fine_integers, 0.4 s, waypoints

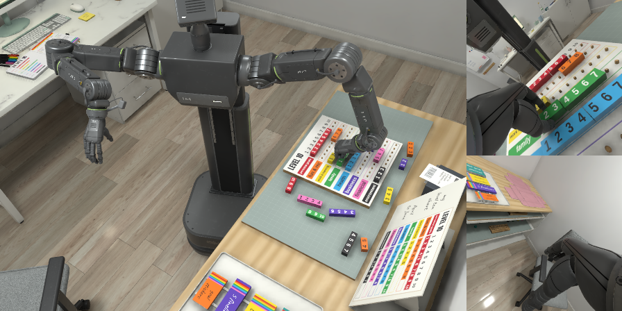R 420 -259 1083, 0 0 -100, 100 0 0, 81, tips 13 -10 103, 18 89 104, 3 90 105, -11 90 102, -24 88 86. L 154 525 873, 0 0 -100, 38 93 0, 7, tips 13 -26 104, 13 -55 105, 5 -37 59, -8 -30 54, -18 -33 48. Base. Camera 1250 436 2099, -64 -19 -75, -21 97 -8
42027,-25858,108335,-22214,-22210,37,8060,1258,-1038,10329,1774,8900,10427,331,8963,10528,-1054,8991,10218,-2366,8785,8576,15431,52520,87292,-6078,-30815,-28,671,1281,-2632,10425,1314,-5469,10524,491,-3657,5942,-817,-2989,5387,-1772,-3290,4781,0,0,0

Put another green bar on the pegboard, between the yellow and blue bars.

42029,-25885,108326,-22217,-22211,21,8060,1252,-1034,10329,1776,8898,10428,330,8961,10529,-1056,8989,10218,-2367,8783,8577,15454,52494,86528,-6073,-30820,-41,0,1352,-3423,10185,1395,-4744,10345,484,-3653,5928,-824,-3032,5338,-1755,-3291,4778,4,3,-2
